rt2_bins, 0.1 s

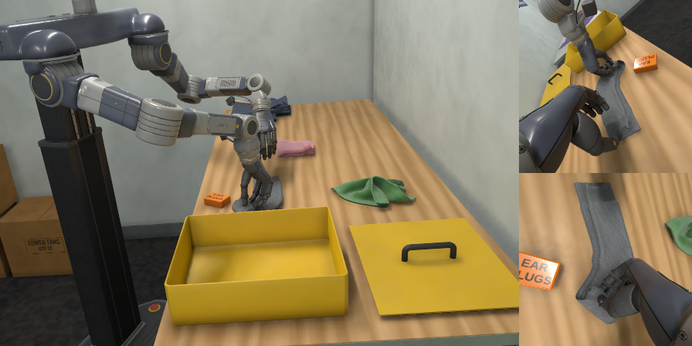R 437 44 35, -24 -40 -88, 45 76 -47, 3, tips 15 40 123, 21 57 125, 4 58 124, -13 53 122, -28 55 110. L 397 279 99, 2 -7 -100, -38 92 -7, 49, tips 15 -15 124, 21 -79 125, 4 -79 125, -12 -80 122, -28 -82 110. Base. Camera 947 -1119 639, -34 86 -38, 94 34 -8

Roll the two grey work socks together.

0 129 129 128 135 124 128 255 128 128 128 128 128 128 128 128 128 128 128 128 128 128 128 128 128 128 128 128 128 124 128 128 128 128 128 128 128 128 128 128 128 128 128 128 128 128 128 128
